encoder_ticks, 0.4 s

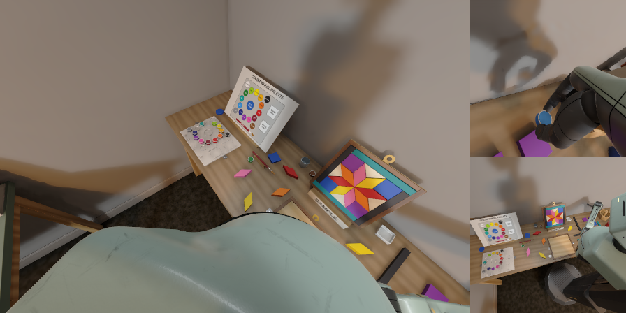R joints 67 43 63 -8 -70 12, 375 -708 67, 0 -1 -100, 19 -98 1, 12, tips 19 33 148, 21 76 150, 8 53 82, -13 48 73. Torso joints 576. Base. Camera 92 36 765, 49 29 -82, 51 -86 0
2808,2534,2769,1959,1257,2187,12,19,33,148,21,76,150,8,53,82,-13,48,73,576,0,0,2048

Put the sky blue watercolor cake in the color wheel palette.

2848,2412,3008,2073,1148,2009,0,20,47,145,23,63,146,8,54,76,-13,50,68,576,0,0,2048
